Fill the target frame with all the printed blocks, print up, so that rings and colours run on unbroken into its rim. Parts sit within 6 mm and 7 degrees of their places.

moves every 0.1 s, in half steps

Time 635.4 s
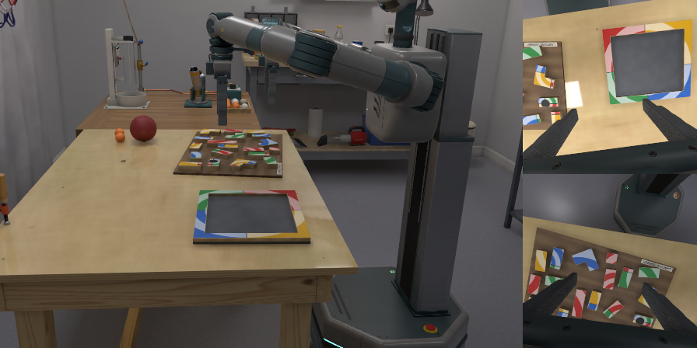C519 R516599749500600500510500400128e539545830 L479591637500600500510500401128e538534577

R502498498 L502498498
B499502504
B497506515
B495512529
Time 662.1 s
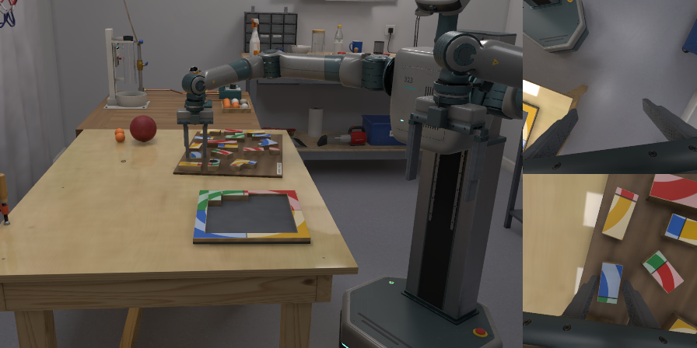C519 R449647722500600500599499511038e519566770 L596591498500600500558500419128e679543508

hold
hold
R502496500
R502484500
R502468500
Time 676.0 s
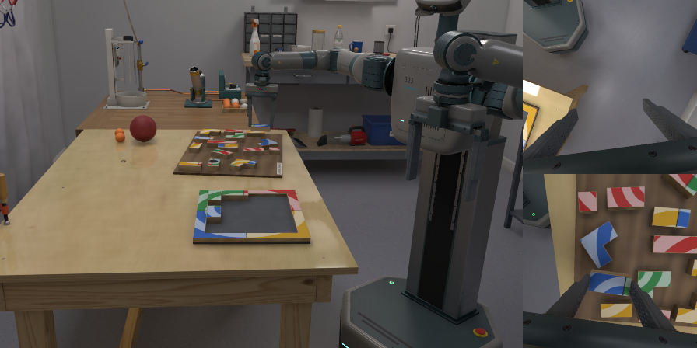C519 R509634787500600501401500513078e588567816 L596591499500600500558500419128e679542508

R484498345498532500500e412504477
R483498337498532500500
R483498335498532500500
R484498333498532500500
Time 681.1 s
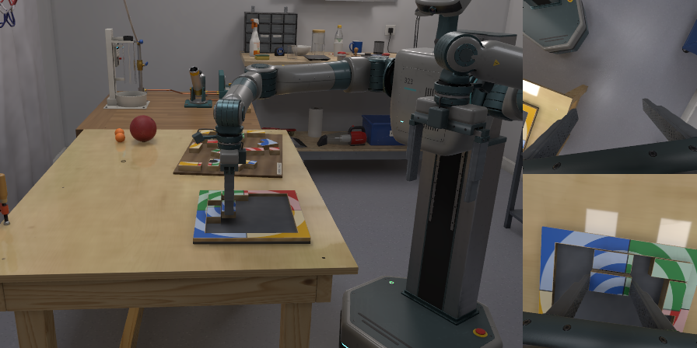C519 R487643592500600500494500600078e507567674 L597591498500600500558500419128e679543508

R500512502
R502512502
R502512504
R502512504
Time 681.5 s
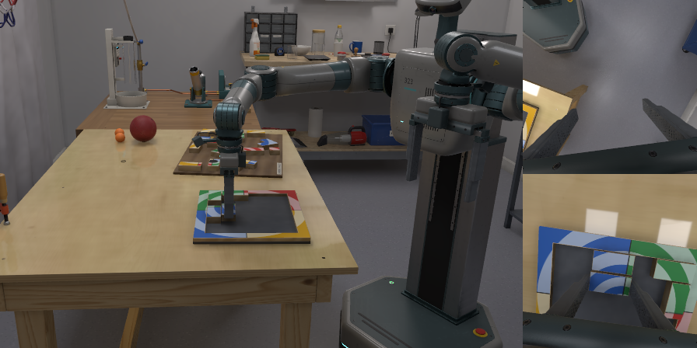C519 R487645592500600500494500600078e508569674 L597591498500600500558500419128e679543508

R502510504
hold
R500500502
hold
hold
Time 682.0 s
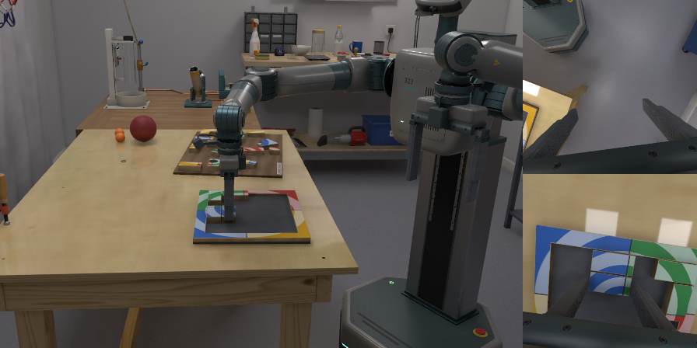C519 R487647592500600500494500600078e508569674 L597591498500600500558500419128e679543508

R500500502500500500510
R502500502500500500506
R502496502
R502484502
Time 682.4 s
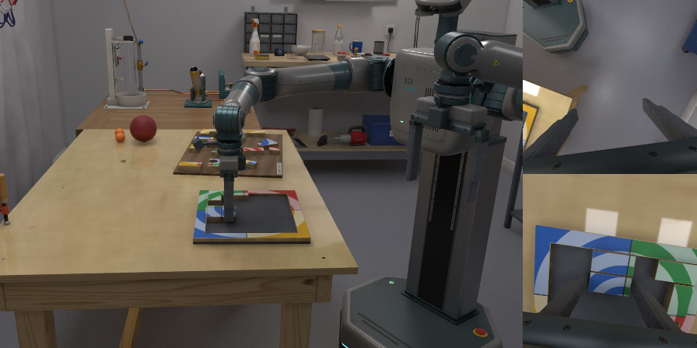C519 R487647592500600500494500600088e508570674 L596591498500600500558500419128e679543508

R500468504
R499440506
R500420516500496500509
R499426538500490500500
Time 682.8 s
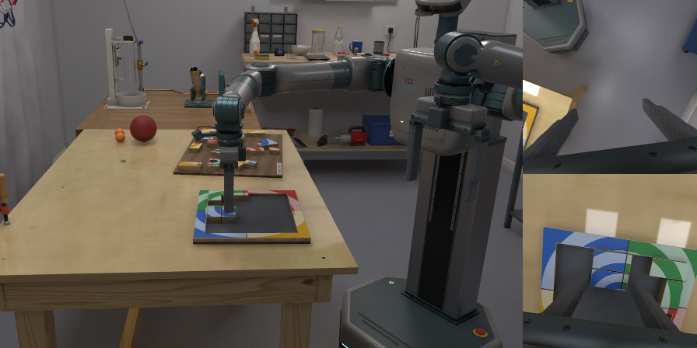C519 R487639592500600500494500600091e507565675 L597591498500600500558500419128e679543508

R500448568500484500500e481468562
R498476604500478500500e474482602
R498488635500472498500e473488628
R498498655500468498500
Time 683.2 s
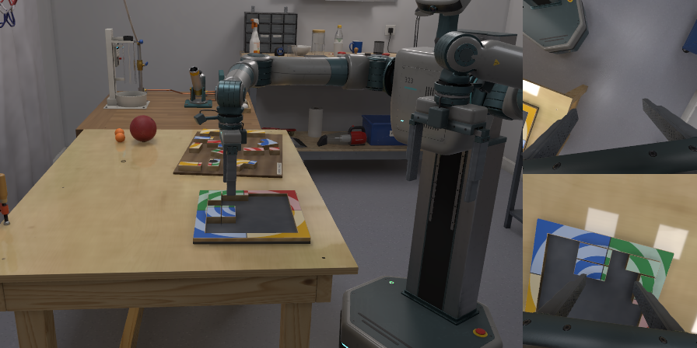C519 R486633604499600500484500599093e503560691 L597591498500600500558500419128e679542508

R499498665500464498500
R498498669500464498500
R498498669500464498500
R498498669500464498500
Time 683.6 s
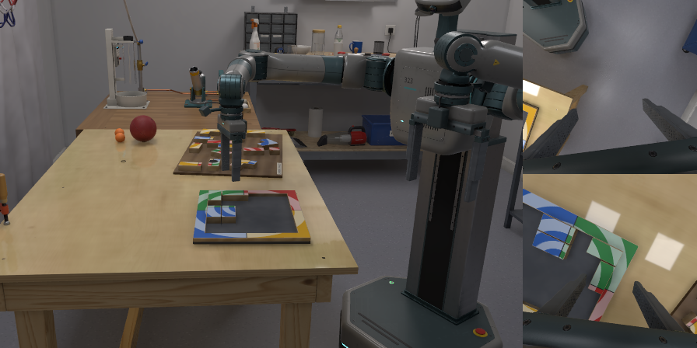C519 R486632635500600499462500593093e501561719 L597591498500600500558500419128e679542508

R498500669502464498500
R498500669502464498500
R498500669502464498500e543502644
R496500669500466498500e553498643
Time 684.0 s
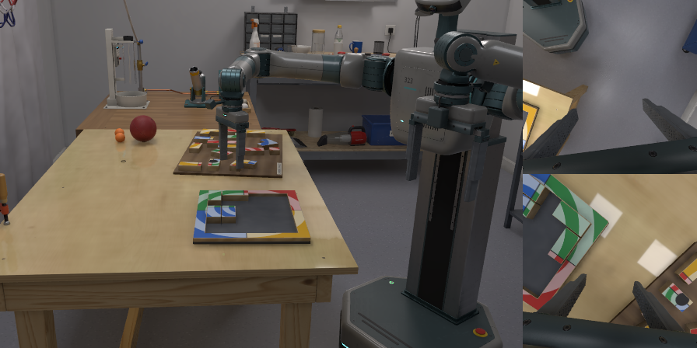C519 R485633659500600500446500584093e507562746 L596591498500600500558500419128e679542508

R498498669500466500500
R498498667500466500500
R498498667502464500500
R498498667502464498500
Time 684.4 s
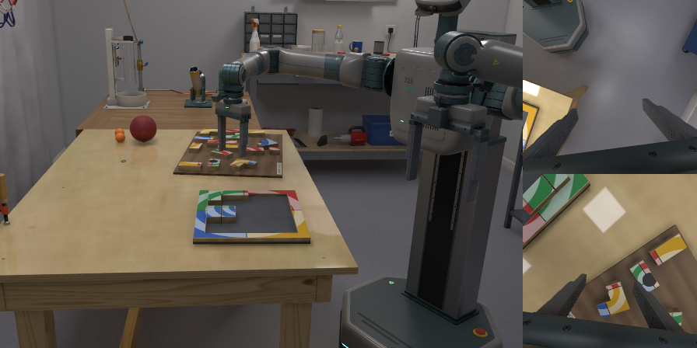C519 R484633691500600499428500569093e519562770 L596591498500600500558500419128e679543508

R498500667502464498500
R498500667502466498500
R499498665502466500500
R499498665500466500500
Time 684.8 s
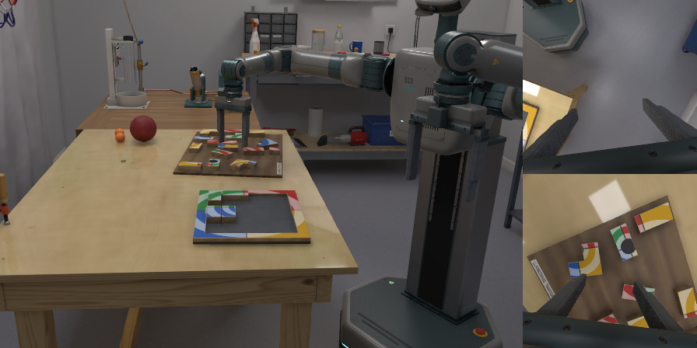C519 R484633720500600500415500553093e534564788 L596591498500600500558500419128e679543508

R501498665500464500500
R498498667500464500500
R498498667502464500500e582508554
R498498667502464500500e575510547
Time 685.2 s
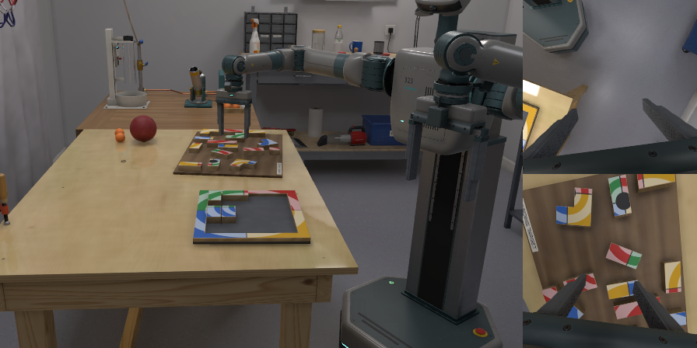C519 R483633748500600499406501533093e550565801 L596591498500600500558500419128e679543508

R499498663502464500500e568510538
R500498655502464500500e561508531
R499498643502466500500e548506524
R499502625502468500500
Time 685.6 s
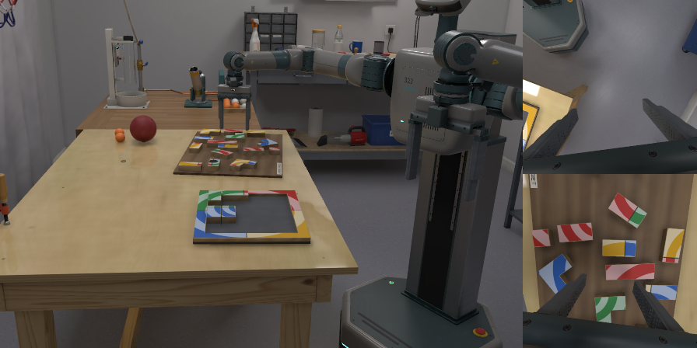C519 R482633772501600499401501515093e561566807 L596591499500600500558500419128e679542508

R500506605502470500500
R501516579502476500500
R502522555502482502500
R502524532502488502500
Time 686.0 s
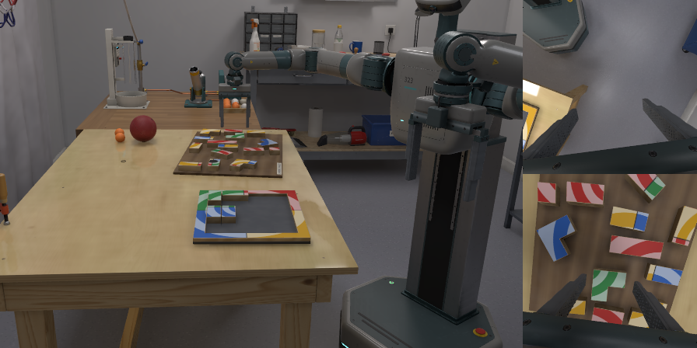C519 R482635790501600499400501498093e565566809 L596591498500600500558500419128e679542508

R502516518
R501508506
hold
R502498500500500500500
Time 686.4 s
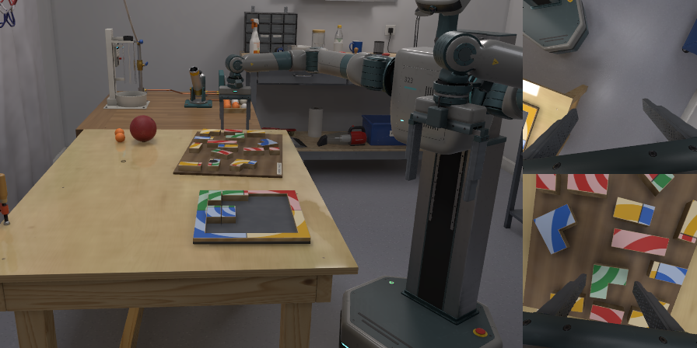C519 R482638792500600500400500495093e565566809 L596591498500600500558500419128e679542508

hold
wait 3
R502498498
R502498496
hold
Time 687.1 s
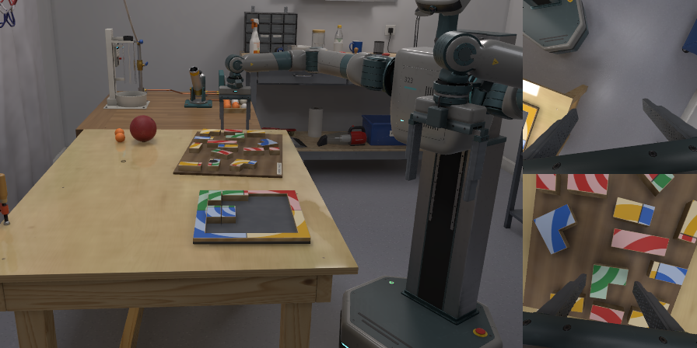C519 R482638792500600500400500495093e565566809 L596591499500600500558500419128e679542508

hold
R502496498
hold
hold
R504508498
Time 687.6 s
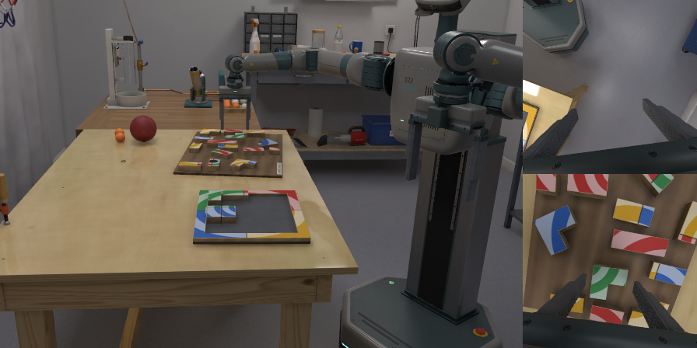C519 R482638792500600500400500495093e565566809 L596591499500600500558500419128e679542508

R504520498
R506536499
R504542498
R504538498
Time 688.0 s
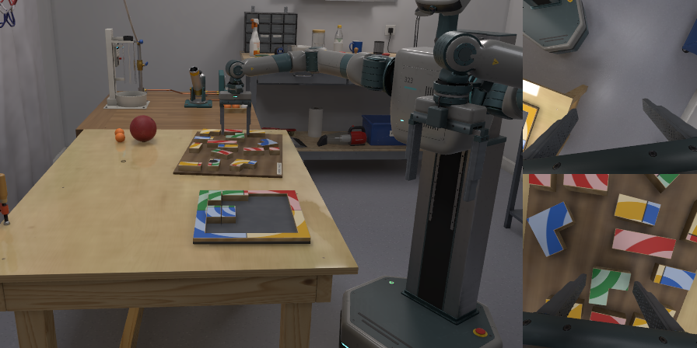C519 R483643791500600500400500495093e565566809 L596591499500600500558500419128e679542508

R502528500e496508498
R502516500
R502506500500500500473
hold
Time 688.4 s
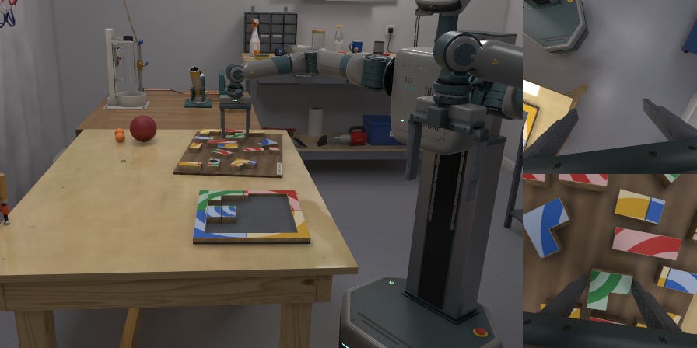C519 R483647791500600500400500495088e565567809 L596591499500600500558500419128e679542508

hold
hold
R502494500
R502484500
R502468500
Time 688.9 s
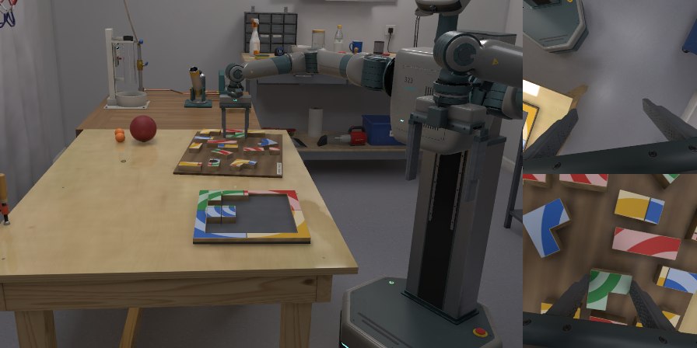C519 R482646791501600500400501495078e565567809 L596591499500600500558500419128e679542508

R502442498
R503426494
R503434476
R501456454
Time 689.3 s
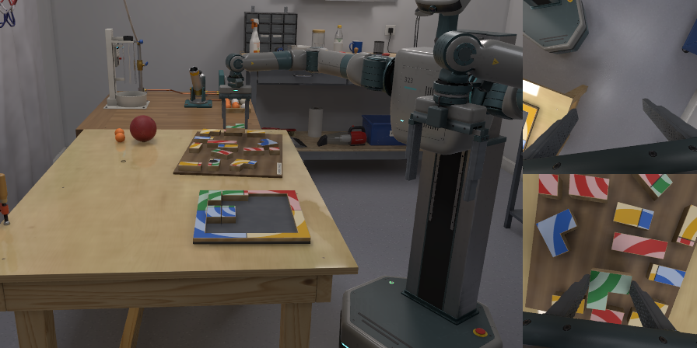C519 R483636789500600500400500495078e565566809 L596591499500600500558500419128e679542508

R500480417
R500492383e464502482
R501496355e447502474
R501496339e436500466
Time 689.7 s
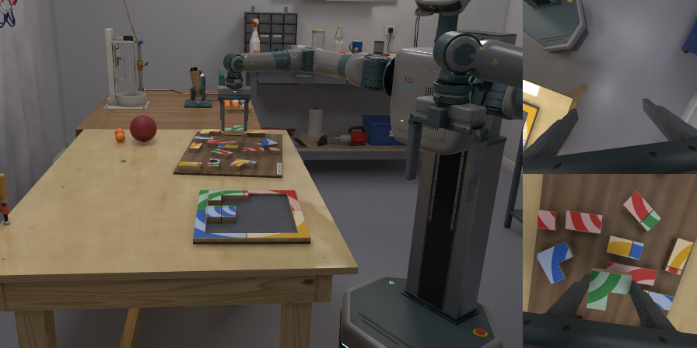C519 R482634770500600501400500495078e560566807 L596591499500600500558500419128e679543508

R500496331
R500498329
R500498327
R502496329
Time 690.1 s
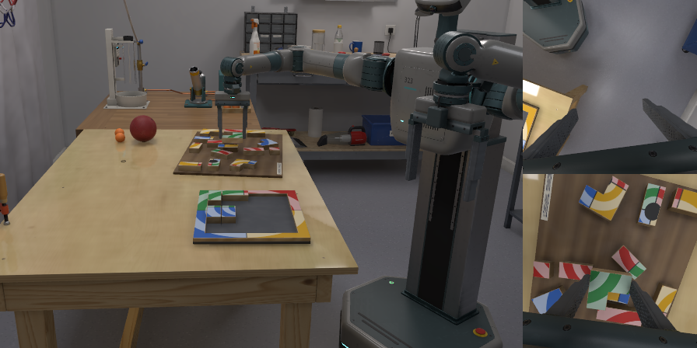C519 R482634741501600501400501495078e547565799 L596591498500600500558500419128e679543508

R502496329
R502496329
R500498329e401490402 Le496502500
R500498329e402488390
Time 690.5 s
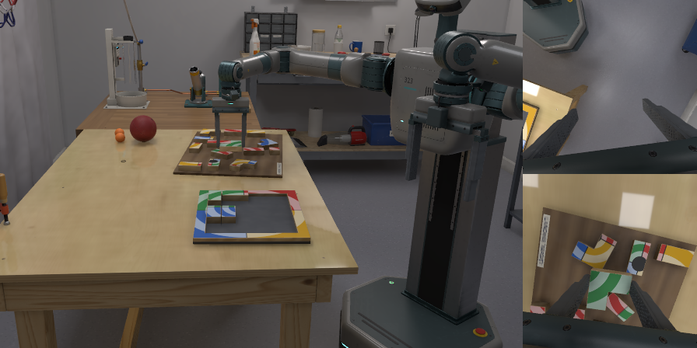C519 R482634712501600501400501495078e530564785 L596591498500600500558500419128e679543508

R500496329e407484382
R500496329e412490375
R500496329e419494368
R500498329e424498356
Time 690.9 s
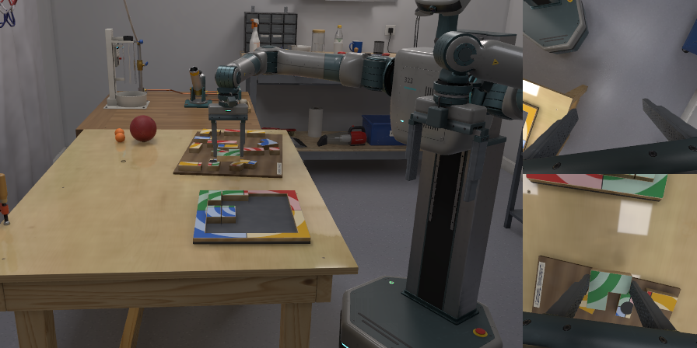C519 R481634682501600501400501495078e515562764 L596591498500600500558500419128e679543508

R500498329e433494349
R500498329e443494348
R500498329
R502496329
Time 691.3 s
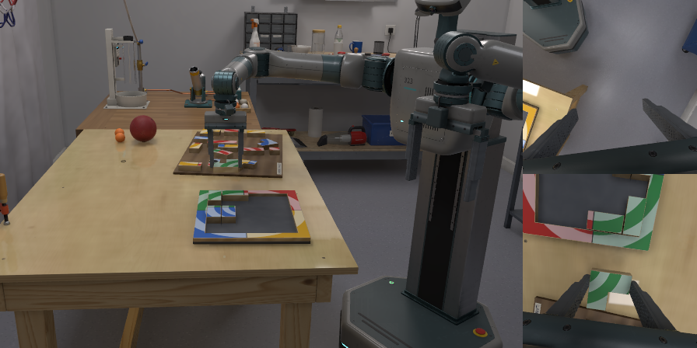C519 R481634653501600501400501495078e504561738 L596591498500600500558500419128e679543508

R502498331
R501498337
R500498347
R500498361498498504500
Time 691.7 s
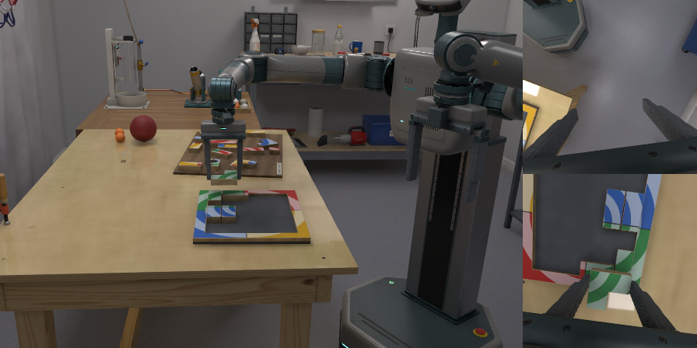C519 R481634625502600501400502495078e501561711 L596591498500600500558500419128e679543508

R500502383
R499510407
R498522435
R499532460
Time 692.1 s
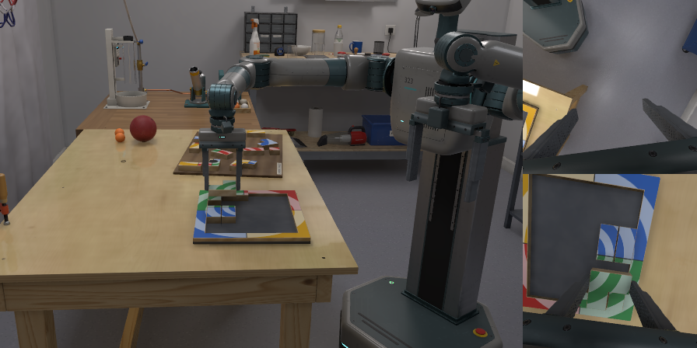C519 R481636610501600500400501494078e503563693 L597591498500600500558500419128e679543508

R498528480
R499520492
R500510498500500500500
hold
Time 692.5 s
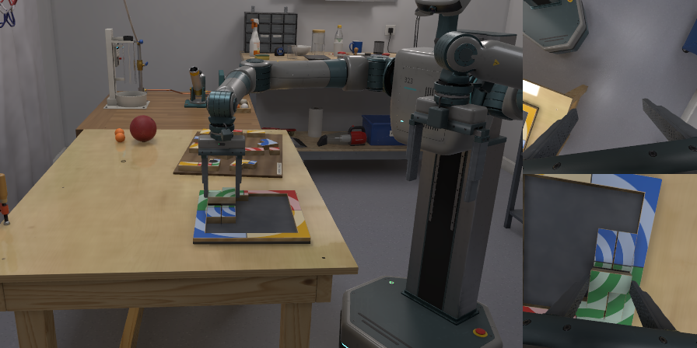C519 R481641607500600500400500494078e503565690 L597591498500600500558500419128e679543508

hold
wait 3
R500496504
R499498506
hold
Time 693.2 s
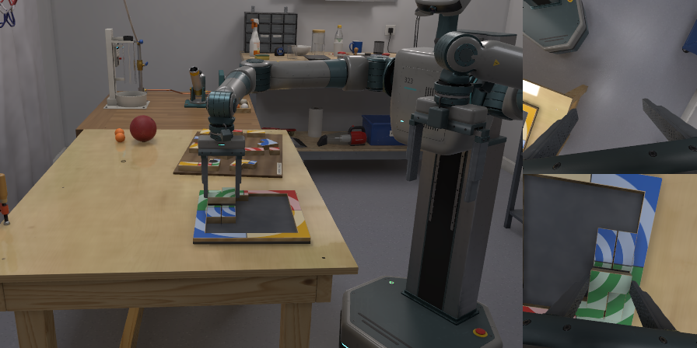C519 R481641608500600500400500494078e503565690 L597591498500600500558500419128e679543508

R502498504
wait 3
R502500500
R502504500
R502508500
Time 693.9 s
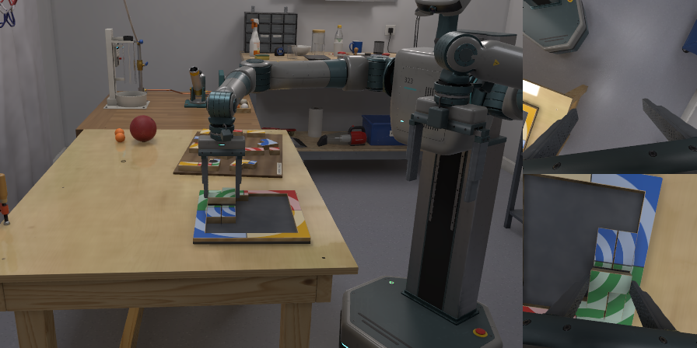C519 R481641608500600500400500494078e503566690 L597591498500600500558500419128e679543508

R500510500
R500510502
R500512502
R502512504
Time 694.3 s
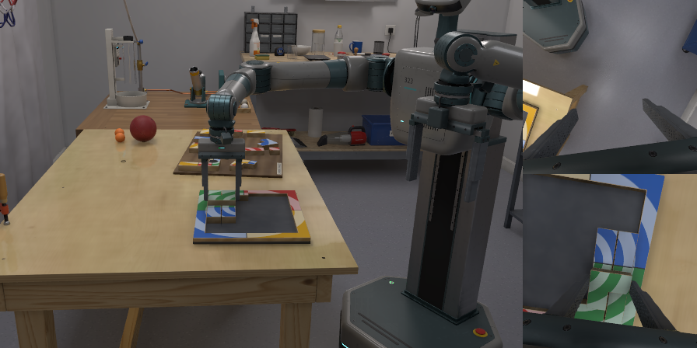C519 R481643607500600500400500494078e503567689 L597591498500600500558500419128e679543508

R502512502
R502512502
R502512502
R502512502
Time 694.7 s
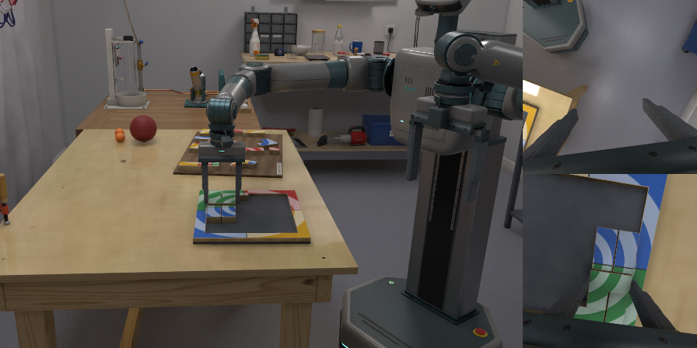C519 R481646607500600500400500494078e503568689 L597591498500600500558500419128e679543508

R500510502
hold
hold
hold
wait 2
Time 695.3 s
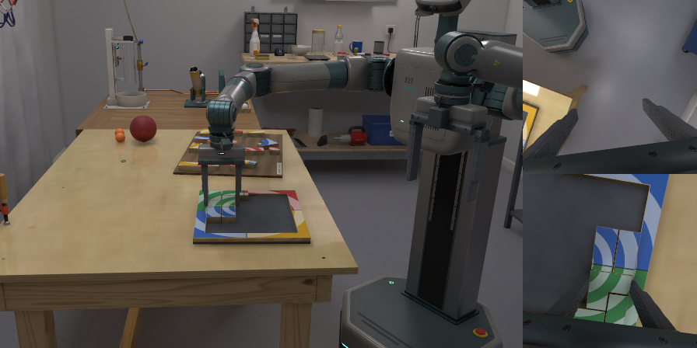C519 R481647607501600500400501494078e503569689 L597591498500600500558500419128e679543508

R502500502500502500510
R502500504500502500506
hold
hold
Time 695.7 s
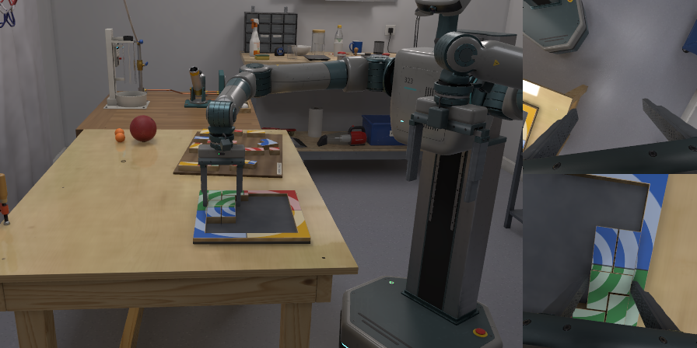C519 R481647608501600500400501495084e503569689 L597591498500600500558500419128e679543508

R500490502
R500478502
R500454504500498500500
R501426508500496500500
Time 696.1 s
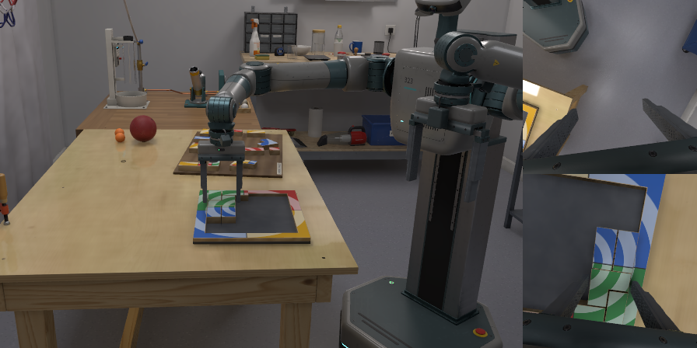C519 R481643608501600500400501494084e503567689 L596591498500600500558500419128e679543508

R499420524500490500509
R495434546500478500500e495462544
R490464581500464500500
R485482613500452500500
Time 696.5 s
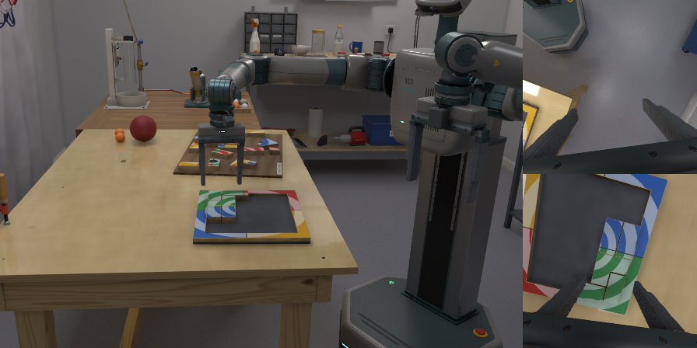C519 R480633616500600500402500480093e502561696 L597591498500600500558500419128e679543508

R482494637500444500500
R480496649500440498500
R480498655500438498500
R481498657500436498500
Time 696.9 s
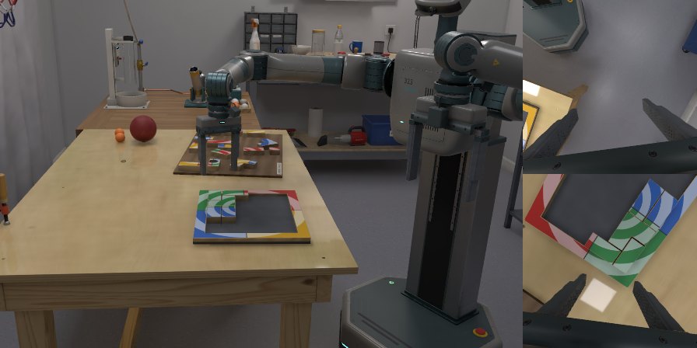C519 R476632641500600500415500447093e501561719 L596591498500600500558500419128e679543508

R481500657500436498500e521500631
R481500657500436498500
R479500657502436500500
R480500655502436500500
